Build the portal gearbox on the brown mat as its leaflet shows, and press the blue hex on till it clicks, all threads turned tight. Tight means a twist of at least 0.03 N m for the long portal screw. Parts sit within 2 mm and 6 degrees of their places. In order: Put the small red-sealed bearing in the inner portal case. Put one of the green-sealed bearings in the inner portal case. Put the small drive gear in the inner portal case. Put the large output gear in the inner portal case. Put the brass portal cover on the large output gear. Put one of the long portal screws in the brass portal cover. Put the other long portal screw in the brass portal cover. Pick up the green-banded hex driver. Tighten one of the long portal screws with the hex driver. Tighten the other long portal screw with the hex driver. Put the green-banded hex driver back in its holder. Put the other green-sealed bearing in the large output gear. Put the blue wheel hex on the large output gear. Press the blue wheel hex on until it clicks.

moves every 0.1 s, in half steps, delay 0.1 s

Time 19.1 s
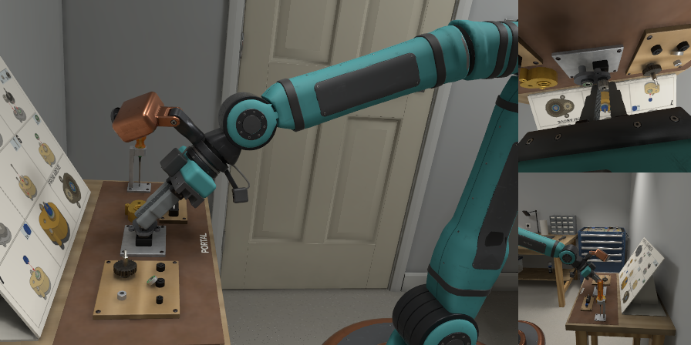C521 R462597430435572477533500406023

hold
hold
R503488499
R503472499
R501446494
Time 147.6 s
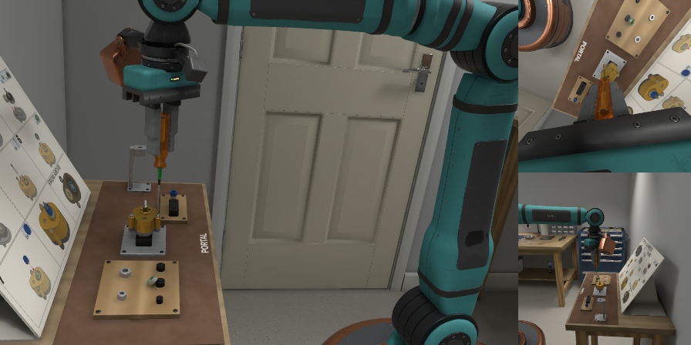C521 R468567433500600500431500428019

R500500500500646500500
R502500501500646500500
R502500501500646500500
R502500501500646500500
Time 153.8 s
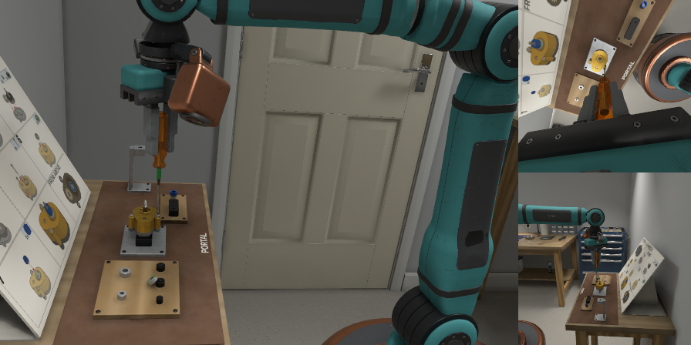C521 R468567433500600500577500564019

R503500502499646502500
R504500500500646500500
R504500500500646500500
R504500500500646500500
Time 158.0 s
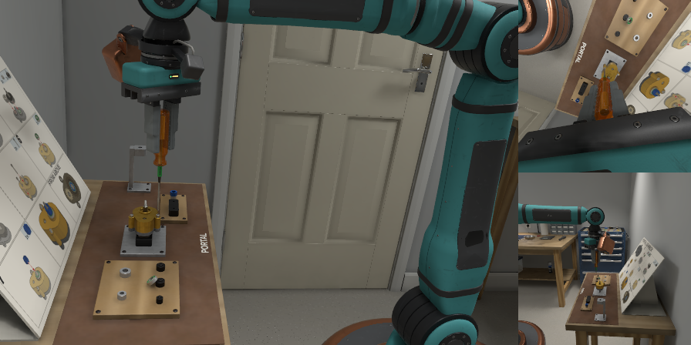C521 R468566432500600500444501417019

R503496502499356502500
R502496501497356501500
R502496501498356499500
R502498501500356500500
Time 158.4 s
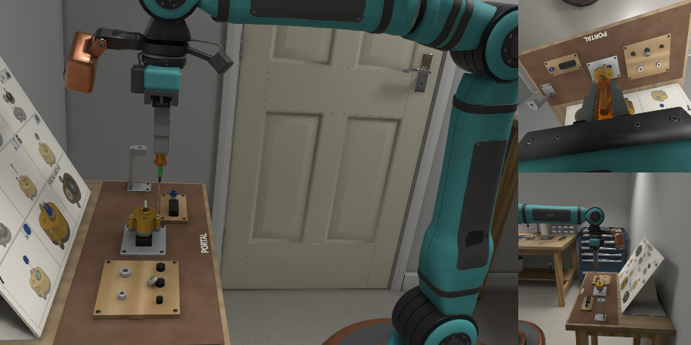C521 R468566433500600500524500403019

R502498501500356500500
R502498501500356500500
R502498501498356499500
R502498501498356499500
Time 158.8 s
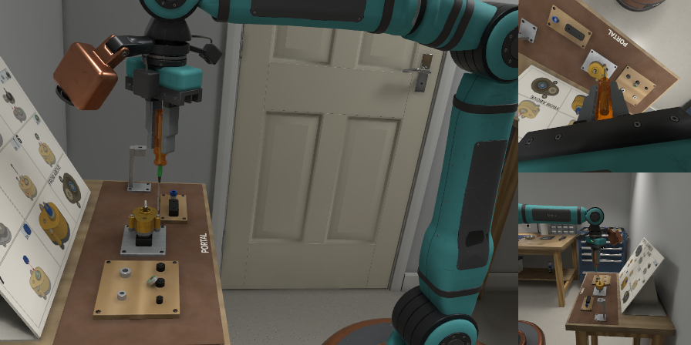C521 R468566433500600501588501452019

R502498501500356500500
R502496501500356500500
R500498500501356498500
R500498500501356498500
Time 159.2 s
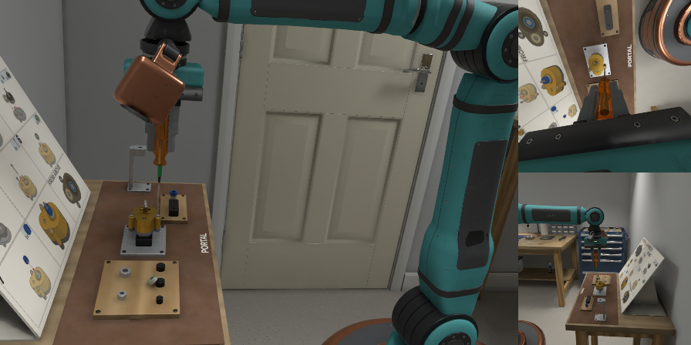C521 R468566433499600500594501533019

R500500500501356498500
R502498501500356500500
R502498501500364500500
R502498501500402500500
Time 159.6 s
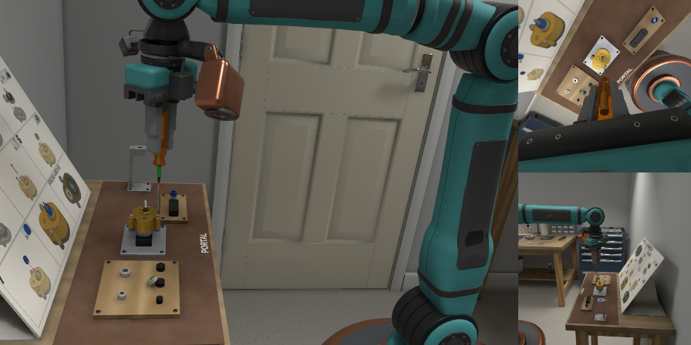C521 R468567433500600500539500592019

R503498499500446500500
hold
R503498499
R502498501
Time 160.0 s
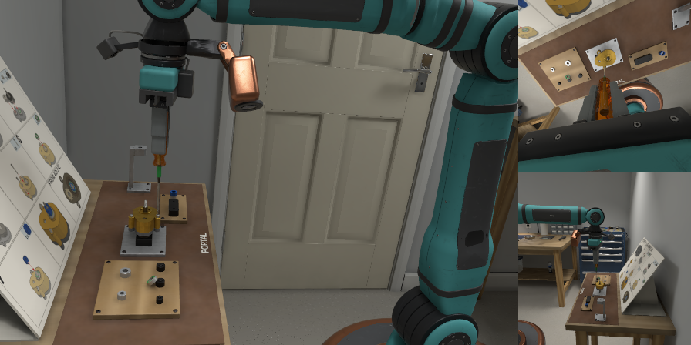C521 R468567433500600500497500600019

hold
R502500501
R501504503
R501506503
hold
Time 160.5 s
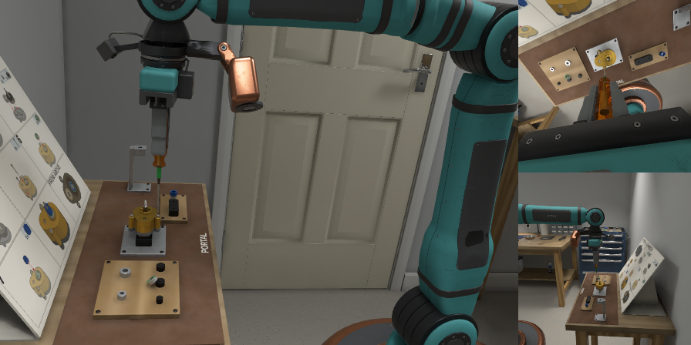C521 R468567433500600500497500600019

hold
R502500501502546501500
R502500501502592501500
R502500501502630501500
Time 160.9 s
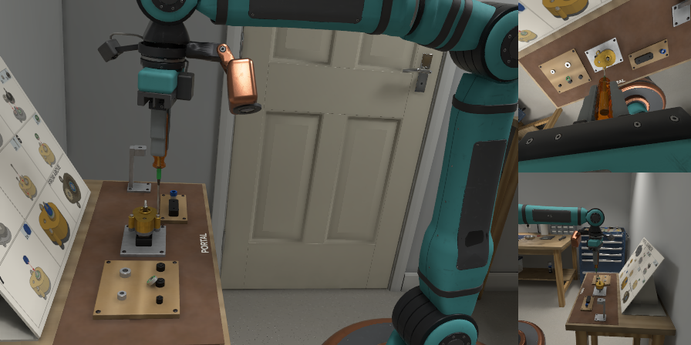C521 R468567433500600500508500600019

R502500501500642500500
R502500501500644500500
R503500499500644500500
R503500499500646500500
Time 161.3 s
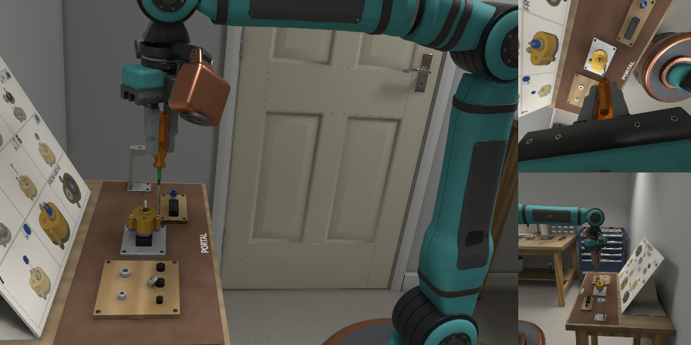C521 R468567433500600500577500564019

R503500499500646500500
R503500499500646500500
R503500499500646500500
R503500499500646500500
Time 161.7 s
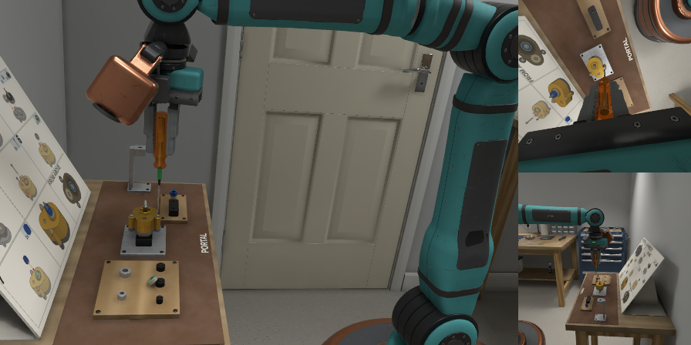C521 R468567433500600500599500486019

R503500499500646500500
R503500499500644500500
R503500499500644500500
R502500501500646500500
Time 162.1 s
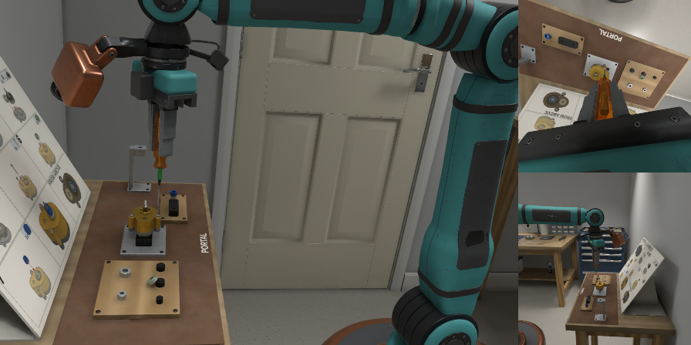C521 R468568433500600500556500417019

R502500501500646500500
R502500501500646500500
R503500499500646500500
R502500501500646500500
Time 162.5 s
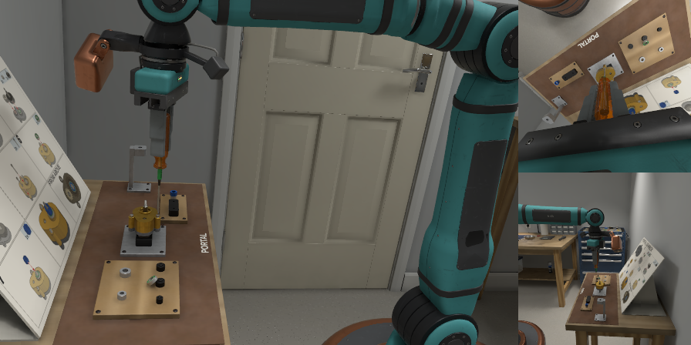C521 R468568432500600500476500403019

R502500501500646500500
R502500501500646500500
R502500501500646500500
R502500501500646500500
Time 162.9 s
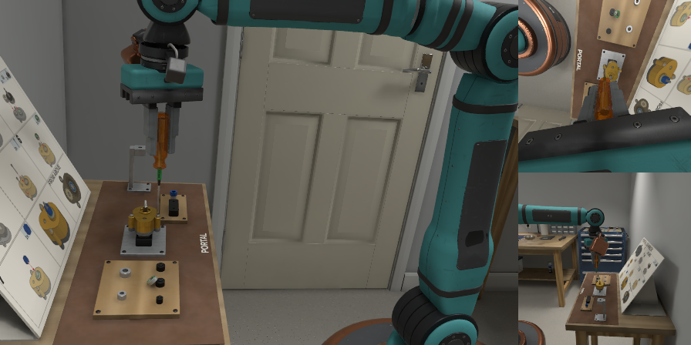C521 R468568432500600500412500453019

R502500501500644500500
R502500501500644500500
R502500501500646500500
R502500501500646500500
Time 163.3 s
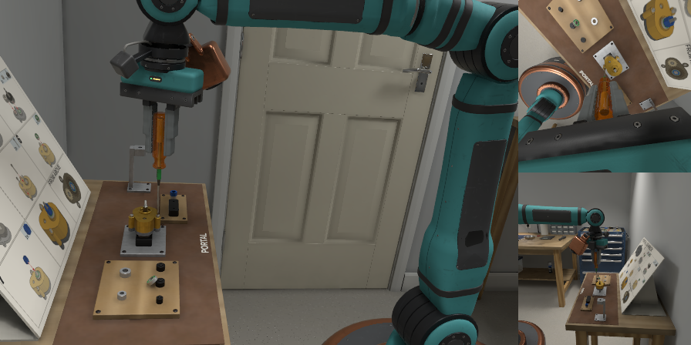C521 R468568432500600500406500533019

R502500501500638500500
R502500501500600500500
hold
hold
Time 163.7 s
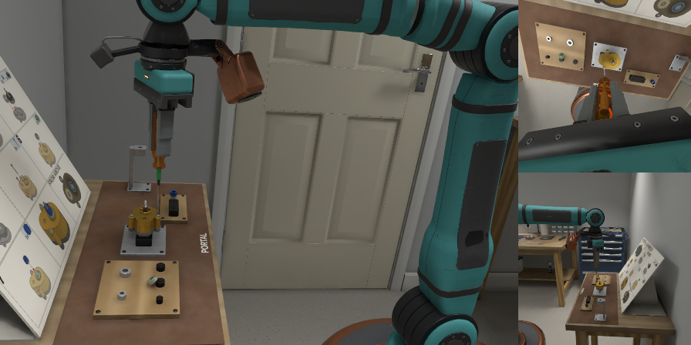C521 R468568433500600500450500587019

hold
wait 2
R503494499
R503490499500494500500
R503488499500454500500
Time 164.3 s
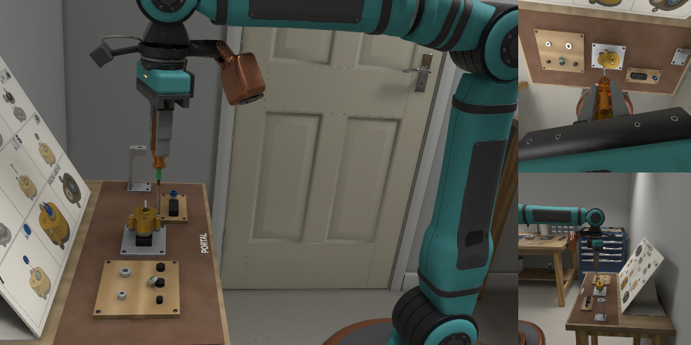C521 R468568433500600500454500589019

R503490499500410500500
R502496501500376500500
R502498501500362500500
R503498499500358500500
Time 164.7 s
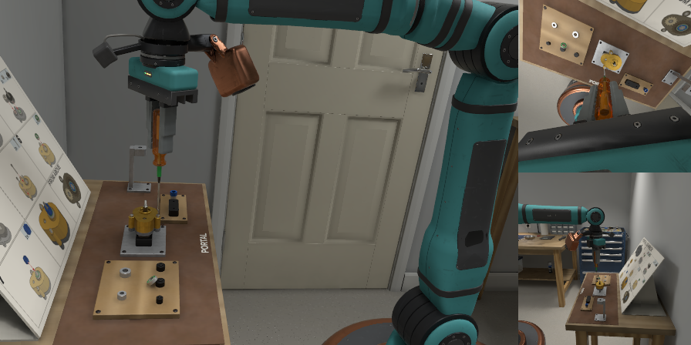C521 R468566432501600500423501563019

R503498499501356503500
R504496500501356503500
R504496500499356502500
R503496502500356500500
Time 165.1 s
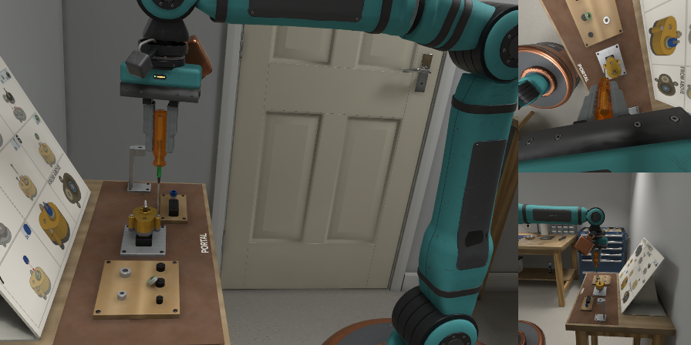C521 R468567432500600500401500486019

R502498501500356500500
R502498501500356500500
R502498501499356502500
R503498502499356502500
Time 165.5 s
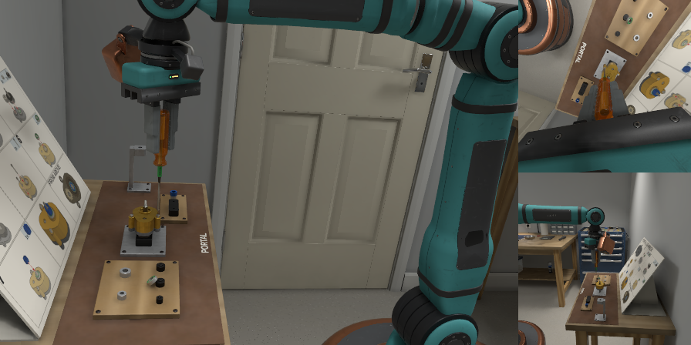C521 R468566432501600500444501417019

R503498502500356500500
R503498502500356500500
R502498501500356500500
R501498503498356499500
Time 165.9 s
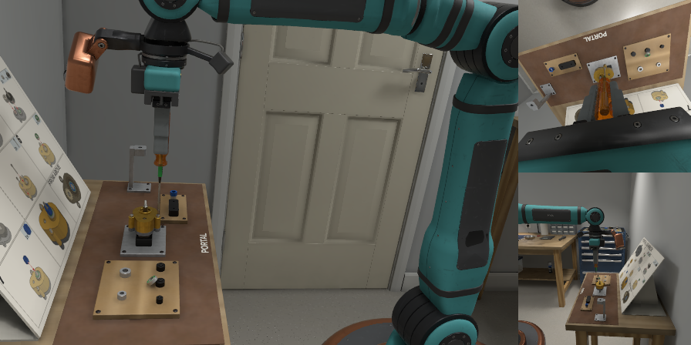C521 R468566433500600501523501403019

R501496503498356499500
R502496501498356499500
R502498501500356500500
R502498501500356500500
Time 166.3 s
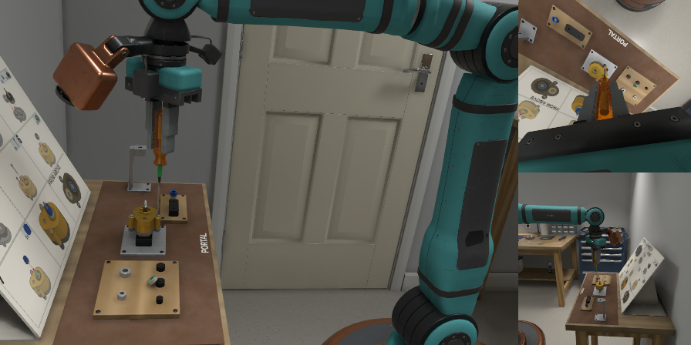C521 R468566433500600500588500452019

R500498500500356500500
R500496500501356498500
R500498500501356498500
R502498501501356498500
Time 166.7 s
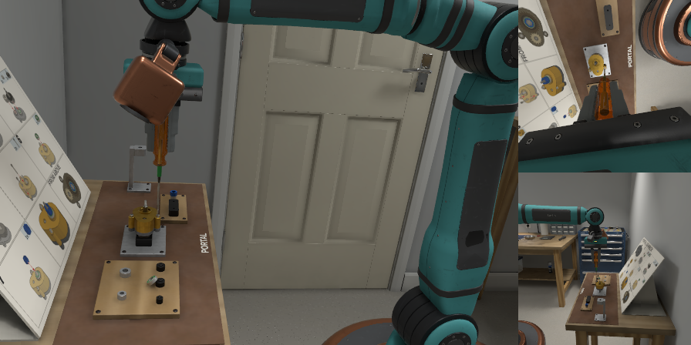C521 R468566433500600500594500533019

R502500501500356500500
R502498501500356500500
R503498499500364500500
R501498498501402498500
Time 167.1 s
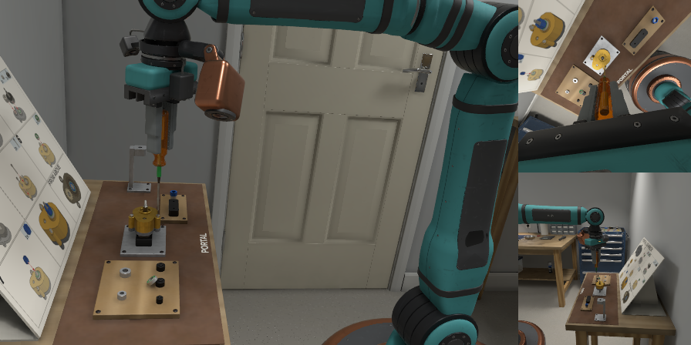C521 R468567433500600500539500592019

R501498498501446498500
hold
R502498501
hold
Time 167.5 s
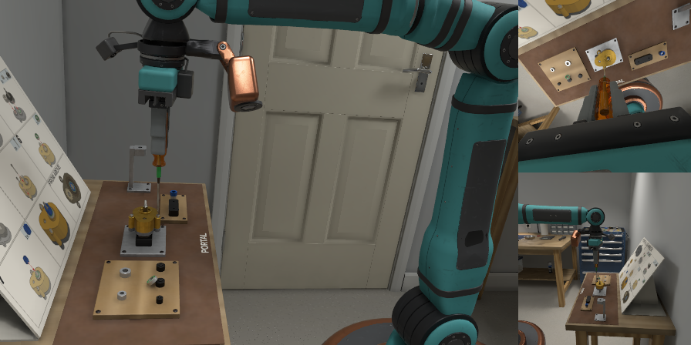C521 R468567432500600500497500600019

hold
R502502501
R502506501
hold
R502502501
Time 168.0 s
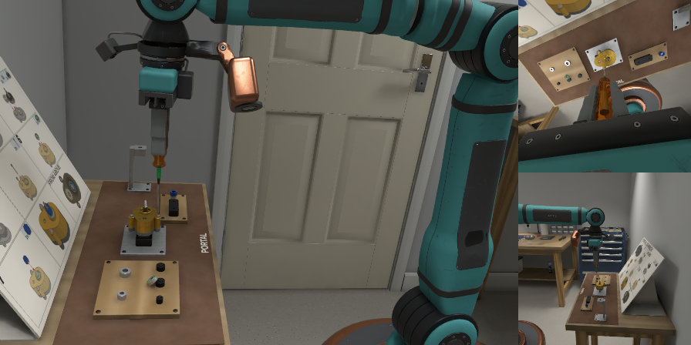C521 R468567433500600500497500600019

hold
hold
R502500501500546500500
R502500501500592500500
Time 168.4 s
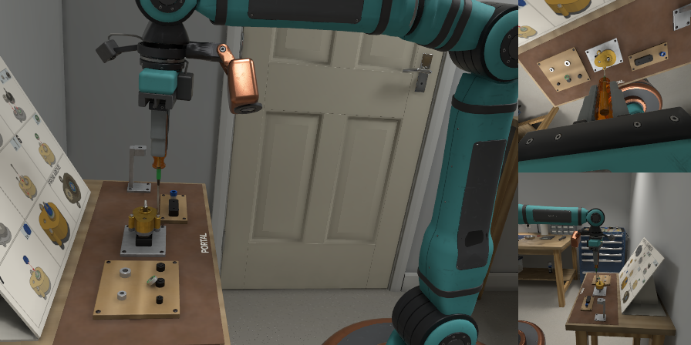C521 R468568433500600500497500600019

R502500501500630500500
R503500502500642500500
R503500502500644500500
R504500500500646500500
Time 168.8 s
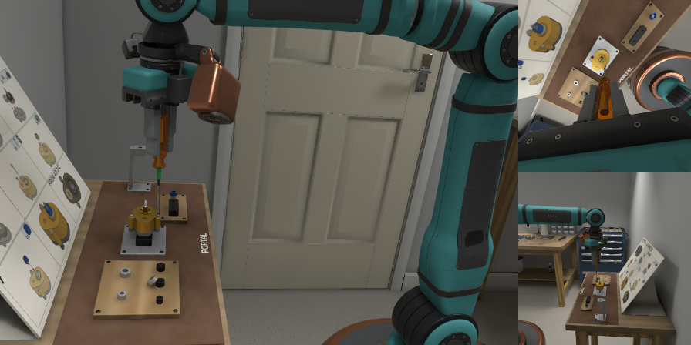C521 R468568433500600500563500578019

R504500500500646500500
R504500500502646501500
R504500500500646500500
R503500499500646500500
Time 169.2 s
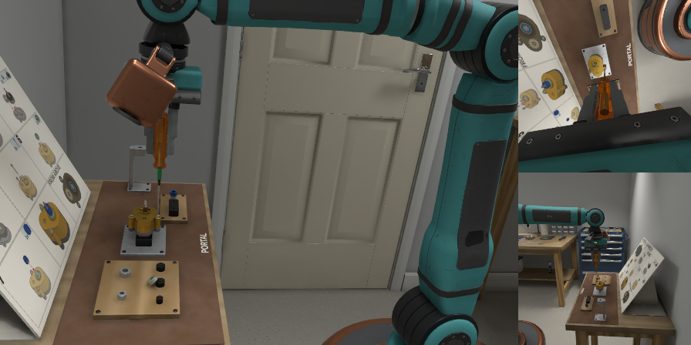C521 R468568433500600500600500506019

R503500499500646500500
R503500499502644501500
R503500499502644501500
R503500499500644500500
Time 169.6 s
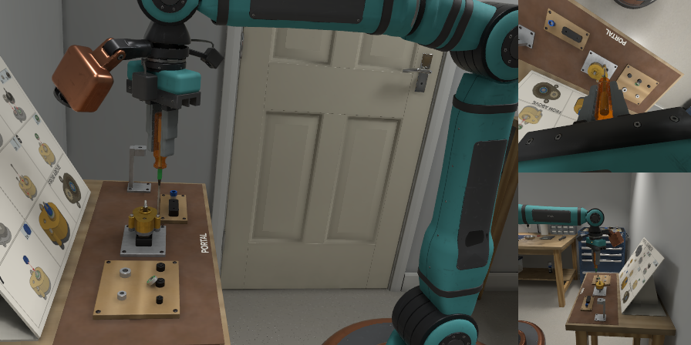C521 R468568433500600500572500430019

R503500499500646500500
R503500499500646500500
R501500498500646500500
R501500498501646498500
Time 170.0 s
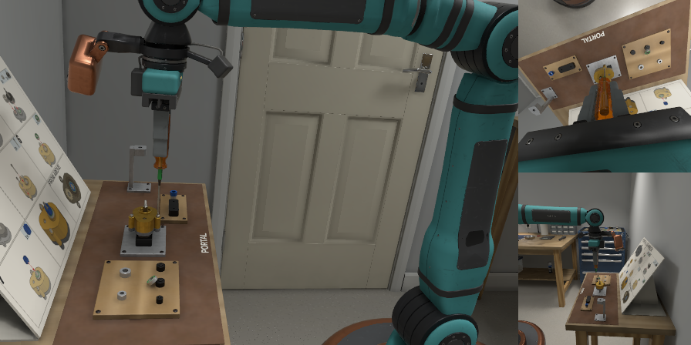C521 R468568433500600500497500400019

R501500498501646498500
R500500500500646500500
R500500500500646500500
R500500500500646500500
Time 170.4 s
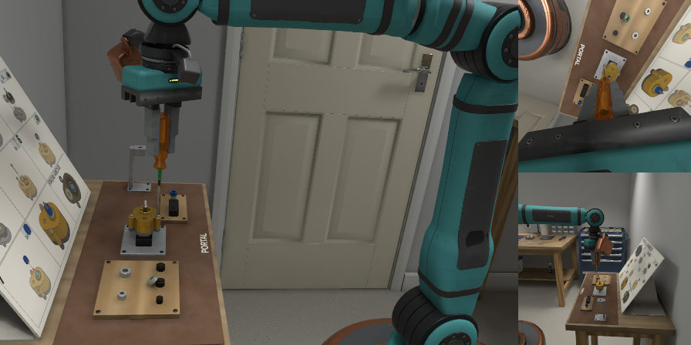C521 R468568432500600500424500436019

R500500500500646500500
R502500501500644500500
R502500501500644500500
R502500501500646500500
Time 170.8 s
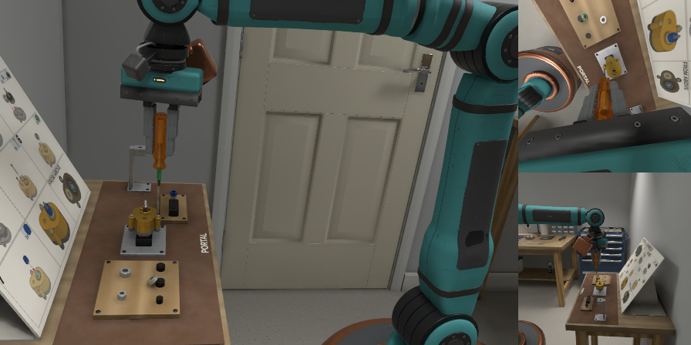C521 R468568432500600500401500513019

R502500501500646500500
R501500503500638500500
R502500501500600500500
hold
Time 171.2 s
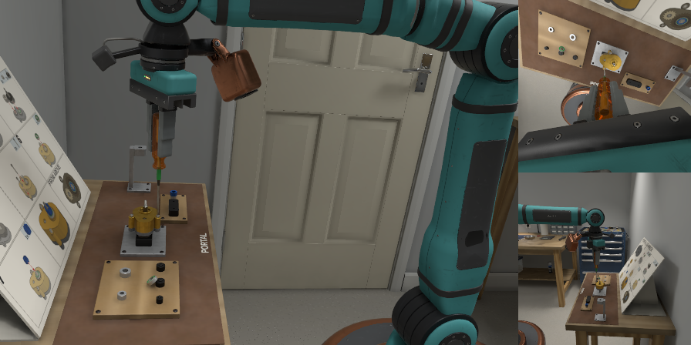C521 R468568432500600500441500581019

R502500501500520500500
hold
hold
hold
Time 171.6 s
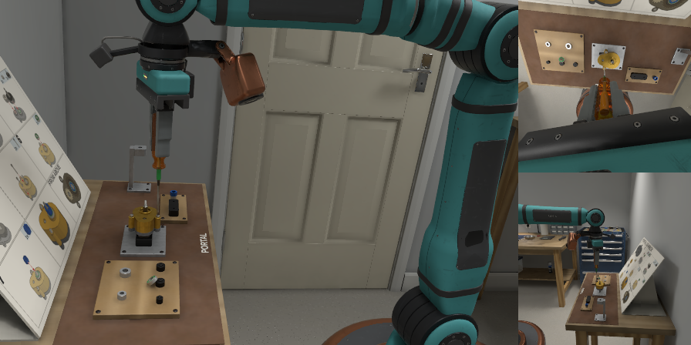C521 R468568432500600500454500589019

R502494501
R502490501500492500500
R503488499500456500500
R503490499500414500500
R503494499500382500500
R502498501500368500500
